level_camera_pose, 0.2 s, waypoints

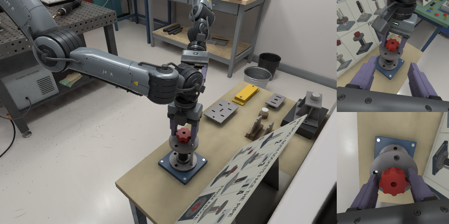R 43 533 523, 0 100 0, 91 0 -41, 58. L 73 435 667, -18 53 -83, -98 0 21, 62. Base. Camera 689, -1 64 77, 100 1 0
R511633381500600500591500459058 L518609417482553417402500521062 B500500500

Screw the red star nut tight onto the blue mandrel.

R511633381500600500595500469058
